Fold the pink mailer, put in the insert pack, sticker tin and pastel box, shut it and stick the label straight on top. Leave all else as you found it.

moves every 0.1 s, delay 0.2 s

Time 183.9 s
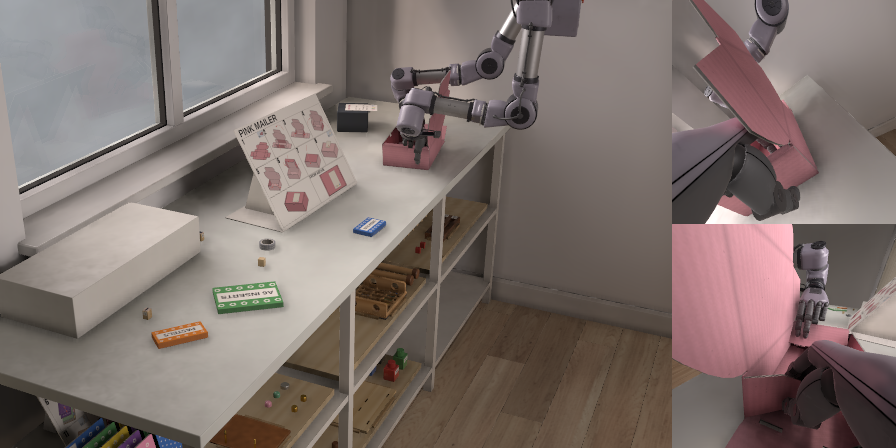C524 R583751981548584475475486404000t505546620i521551622m505558626r489549620l470554610e632686992 L570746928504597525479525405057t515476623i525404624m505403624r489459562l473462557e638693882

L502517492493499499500
L502518492
hold
L501518491493499499500
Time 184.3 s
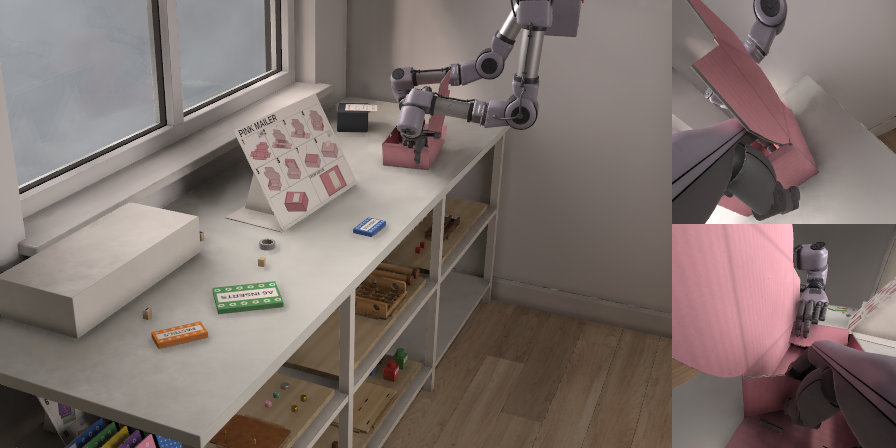C524 R582751981548584475475486404000t505545620i521551622m505558626r489548619l470554610e632686992 L570746928503597525479525406058t515476623i525404624m505403624r489459563l473462557e638693882

L502518492
L502517492492499499500
L502517493
L502516493492499498500
L502516494
L502516494492498499500
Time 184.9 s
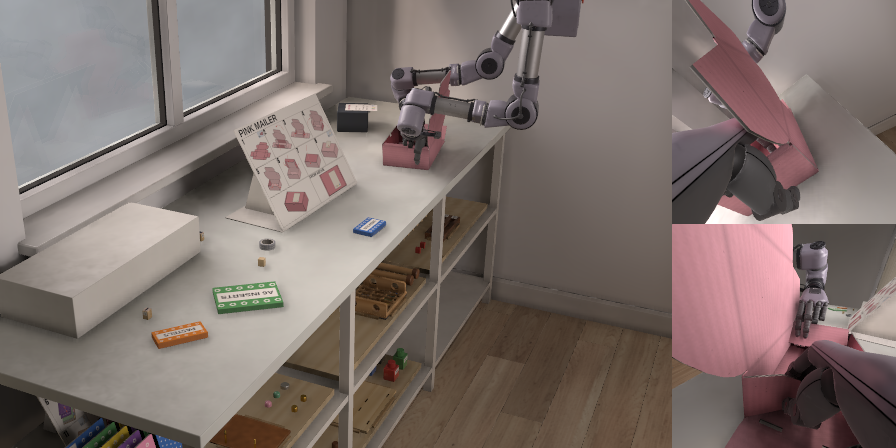C524 R582751981548584475475486404000t505545620i521551622m505558626r489548619l470554610e632686992 L570746928503597524479524405058t515476623i525403624m505402624r489459563l473462557e638694882

L502515494
L502515494493499499500
L502513493
L502510493495499499500
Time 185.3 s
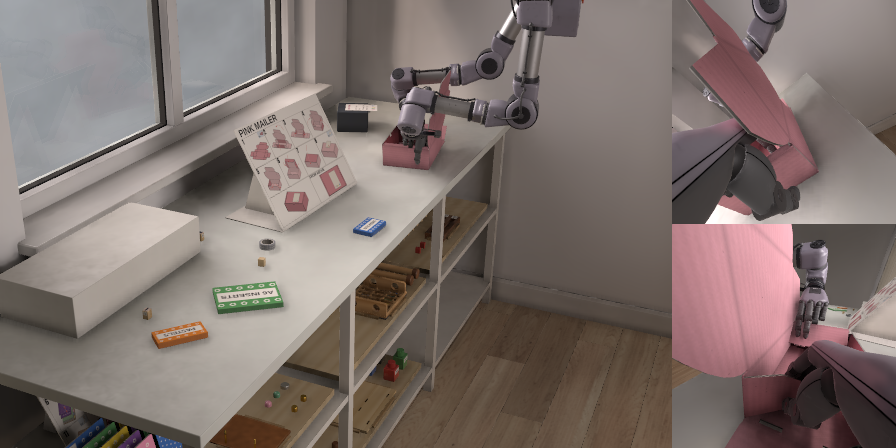C524 R582751981548584475475486404000t505545620i521551622m505558626r489548619l470554610e632686992 L570746928503597523479523405058t515476623i525403624m505402624r489459562l473462557e638694883

L501507492496499499500
L501505492497499499500
hold
hold
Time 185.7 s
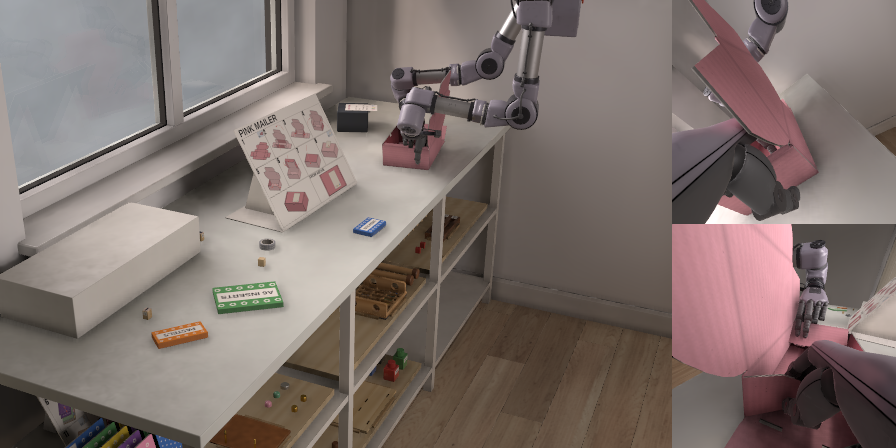C524 R582751981548584475475486404000t505546620i521551622m505558626r489548619l470554610e632686992 L570745928504597523480524405058t515476623i525404624m505402624r489459562l473462557e638694882

hold
hold
hold
L501509494
L501512494
